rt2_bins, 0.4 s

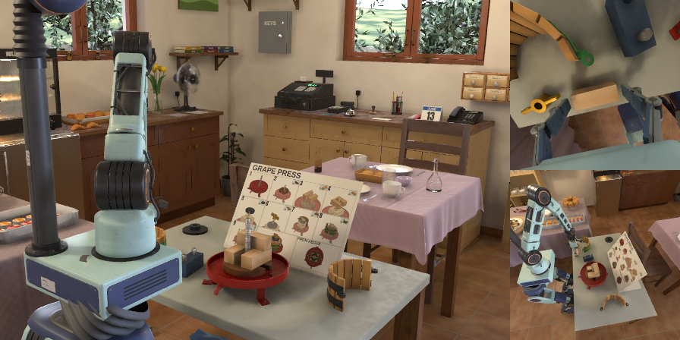R 277 242 37, -1 0 -100, 0 -100 0, 112. Base. Camera -727 -914 674, 78 58 -23, 60 -80 1

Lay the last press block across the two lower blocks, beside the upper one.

0 128 128 126 128 128 128 48 128 128 128
